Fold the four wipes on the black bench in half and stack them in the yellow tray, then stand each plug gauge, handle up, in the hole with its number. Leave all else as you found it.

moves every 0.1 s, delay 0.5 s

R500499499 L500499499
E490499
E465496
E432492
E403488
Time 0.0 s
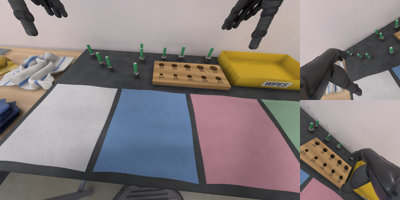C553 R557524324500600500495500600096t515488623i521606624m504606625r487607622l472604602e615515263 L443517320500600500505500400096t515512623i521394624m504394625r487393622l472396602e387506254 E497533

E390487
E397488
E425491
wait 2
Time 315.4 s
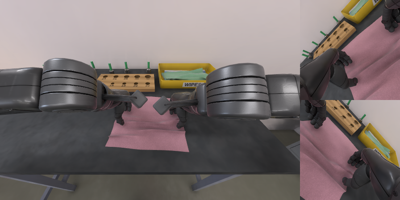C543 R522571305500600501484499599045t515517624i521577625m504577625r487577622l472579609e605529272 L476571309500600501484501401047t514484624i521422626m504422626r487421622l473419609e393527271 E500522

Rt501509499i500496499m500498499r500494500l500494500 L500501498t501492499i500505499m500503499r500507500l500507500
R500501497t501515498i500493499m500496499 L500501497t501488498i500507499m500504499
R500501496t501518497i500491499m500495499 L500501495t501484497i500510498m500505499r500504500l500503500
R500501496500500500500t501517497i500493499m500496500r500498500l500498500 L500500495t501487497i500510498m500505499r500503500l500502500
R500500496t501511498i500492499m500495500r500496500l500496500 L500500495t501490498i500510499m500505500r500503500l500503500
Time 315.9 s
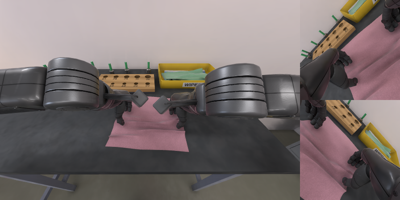C543 R522572305500600500484500599045t515517624i521577625m504577625r487577622l472579609e605530272 L476572309499600499484499401047t514484624i521421626m504422625r487421622l473419609e394527272 E500522

R500500495t501506499i500491499m500495500r500495500l500495500 L500499496499500500500t500494499i500508500m500505500r500504500l500504500
R500500495t500505499i500491499m500495500r500495500l500495500 L500499496t500496500i500505500m500505500r500504500l500504500
R500500496t500502500m500495500r500496500l500495500 L500500496501500500500t500499501m500505500r500504500l500505500
R500500497502500500500t499498501i500499500r500496500 L500500497504500500500t499503501r500504500l500505500
R500500497503500501500t499495502i500501501r500496500l501497500 L499500497505500499500t499505502i500499501r500504500l500504500e497499497
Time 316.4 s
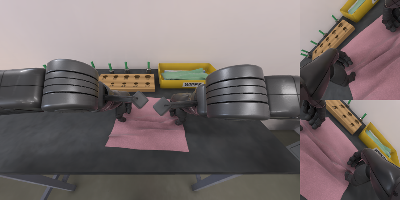C543 R522572304500600500484500599019t516536621i521570624m504571624r487570622l472572609e605530272 L476572308499600499484499401019t516465621i521432624m504428624r487430622l473427609e394527272 E500522

Rt499494502i500502501l501497500 Lt499505502l500503500
Rm500498500l500498500 L500499499t500504501i500498501l500501500
R500500500t500495501i500502500m500499500r500502500l500502500 Lt499506501i500498500m500500501r500498500l500498500
R500500501t500493502i500502501r500504500l500504500 L500499501t499506502i500498501m500500501r500497500l500496500
R500500501t500493502i500502501m500499501r500504500l500504500 L500499502501500500500t499506502r500496500
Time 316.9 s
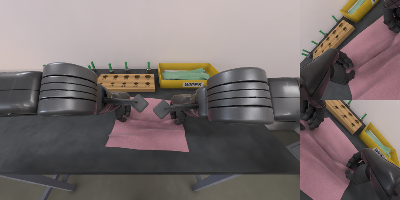C543 R522572303500600502484498599012t516538622i521562624m504567625r487563622l472565609e605530272 L476572307500600503484503401014t516464622i521437624m504433625r487436622l472435609e393526271 E500522

R500500501t500495502i500502501m500501501r500499500l500499500 L500500502t500503501i500499500r500501500l500501500
R500500501t500502500i500498500m500499500r500496500l500496500 L500500502t500495499i500504499m500503499r500505500l500505500
R500501501t500509498i500495499m500497499 L500501502t500489497i500506498m500504499l500505500
R500501502t501514495i500491497m500495498r500497500l500497500 L500501502501500500500t501484495i500508498m500505498
Rt501514496e501498499 L500500502t501487496i500506498r500502500l500502500
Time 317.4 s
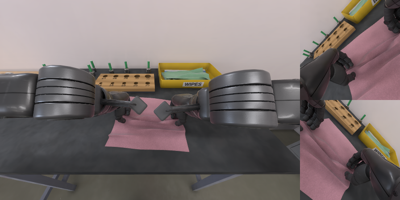C543 R522572303499600503484497599016t516534623i521564625m504566625r487565622l472567609e605530271 L476571307500600504484504401019t516469624i521434626m504434625r487435622l472432609e393526271 E500522

Rt501506498r500498500l500498500 Li500504499
Rt500502500i500499500 Lt500497499m500502500r500502500
Rt499500500m500500501 Lt500499500i500502500l500501500
Rt500499501i500500501r500499500l500499500 Lt500501501m500501501l500502500
Rt500498501 Lt499502501i500501500m500500501r500501500
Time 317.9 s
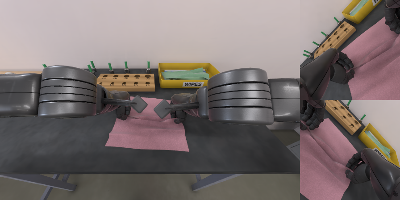C543 R522572304499600502484498599002t516543621i521558624m504562624r487560622l472562609e605530272 L476572308500600505484505401002t516457621i521441623m504439624r487440622l472438609e393526271 E500522

Rt500500501i500499500r500499500l500499500 Lr500502500
Rt500501500i500499500m500499500r500498500l500498500 Li500501500m500501500l500501500
Ri500498500
Rt500502499m500498500 Lt500499500
Rr500499500l500499500 Ll501501500
Ri500498499 Li500501500
R500499499r500499500 L500498499r500501500
R500498499 L500497499l500501500
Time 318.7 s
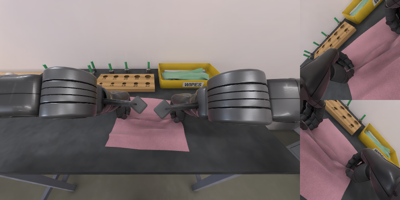C543 R522572305499600503484497599001t516543622i521557625m504559624r487556622l472558609e605529271 L476572309500600505484505401000t516457621i521443624m504442624r488444622l472441609e393527271 E500522

R500496499 L500496499t500499500i500502500m500501500
R500495499 L500495499
R500494499501500500500 L500494499t500498500r500501500
R500493499 L500493499i500502499m500501500l500501500
R500492499 L500492499t500497499
R500491500 L500492499i500503499m500501500r500501500l500501500
R500490499 L500491499
R500489499 L500490499
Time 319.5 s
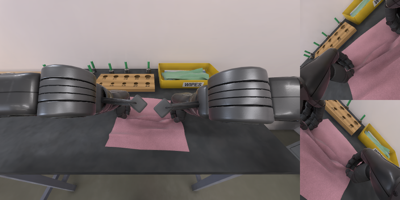C543 R522571304499600502484498599000t516543622i521557624m504559624r487555622l472558609e605529271 L476571308500600505484505401000t516457622i521443624m504442624r488444622l473443609e393526271 E500522

R500489499 L500488499
R500489499 L500488499
R500489499 L500488499
R500489499 L500490499
R500492499 L500492500
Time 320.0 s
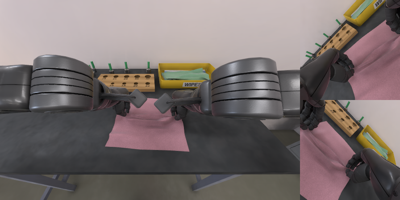C543 R522568305499600503484497599000t516543622i521557624m504559624r487555622l472558609e605527271 L476568308500600505484505401000t516457622i521443624m504443624r488446622l472444609e393525270 E500522

hold
hold
hold
hold
R500497499 L500498498
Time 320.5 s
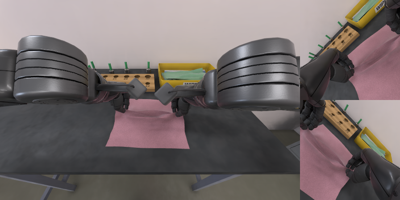C543 R522563305499600503484497599000t516543622i521557624m504559624r487555622l472558609e605525270 L476562308500600505484505401000t516457622i521443624m504443624r488446622l472444609e393522270 E500522

R500495500 L500496499
R500493500 L500493499
R499492500 L500491499
R499491499 L500491499
R500490499 L500491499
R500489499 L501491499
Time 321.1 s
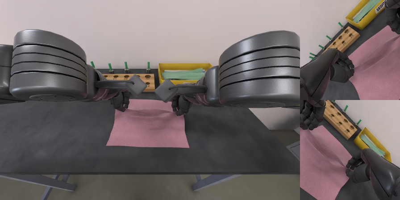C543 R522562305499600503484497599000t516543622i521557624m504559624r487555622l472558609e605525270 L476561308500600505484505401000t516457622i521443624m504443624r488446622l472444609e394522270 E500522

R500490500 L501491498
R500490500 L501491498
R500491499 L500491499499500500500e500495498
R500490499501500500500 L500490499e501494498
R500490500 L500491499
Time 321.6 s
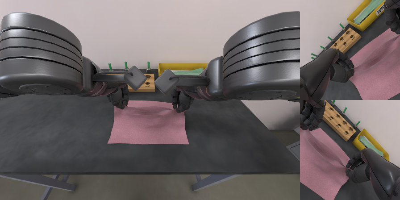C543 R522558305499600503484497599000t516543622i521557624m504559624r487555622l472558609e604523270 L476558308500600505484505401000t516457622i521443624m504443624r488446622l472444609e394521269 E500522

R500492500 L501492498
R500494499 L501495499
L500496499
hold
hold
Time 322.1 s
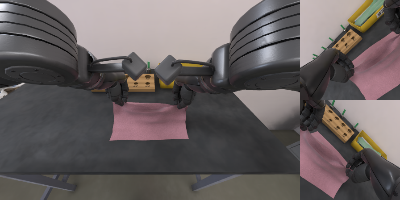C543 R522554305499600504484496599000t516543622i521557624m504559624r487555622l472558609e604522270 L476554308500600504484504401000t516457622i521443624m504443624r488446622l472444609e394519269 E500522

L500499499
hold
R500497500 L500498499
R500495500 L500495499
R500491500 L500491499501501499500
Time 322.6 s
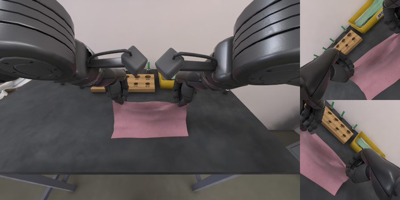C543 R522553305499600504484496599000t516543622i521557624m504559624r487555622l472558609e604521269 L476553308500600504484504401000t516457622i521443624m504443624r488446622l472444609e395518269 E500522

R500488499501499500500 L500488499
R500485500 L500486499
R500485500 L500484498501501500500
R500485500501500500500 L500485498
R500485500 L500485498
R500485501501499500500 L500485499501500500500
R500485501501499500500 L500485498
